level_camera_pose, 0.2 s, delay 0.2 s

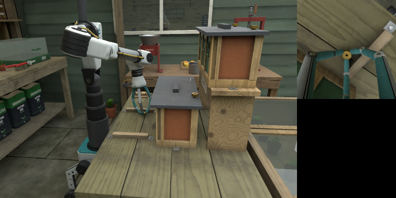R -41 484 1060, 12 99 -13, 6 12 99, 21, tips 0 -15 199, 15 8 199, -15 9 199. Base. Camera 500, -1 36 93, 100 2 0
R490621515512599487506512599021t500500500i500500500m500500500 B500500500

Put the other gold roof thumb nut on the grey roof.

R489617515512599487506512599006t500509497i486493495m514492495
